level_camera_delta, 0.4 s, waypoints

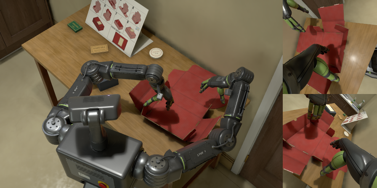R 323 1349 1003, -4 100 -5, -81 0 58, 96, tips 15 -12 123, 21 105 124, 4 104 126, -12 104 122, -28 98 106. L 58 1343 942, -41 91 -6, -90 -41 -14, 96, tips 15 12 123, 21 -106 124, 4 -106 126, -12 -107 121, -28 -105 102. Base. Camera 1497, -1 80 60, 100 1 0

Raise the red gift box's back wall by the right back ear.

R500513500500500500480t500513501i500486501m500486500r500488499l501492503 L503514492501483499500t501499500i500501500m500500500r500500500l500500500 B500500500
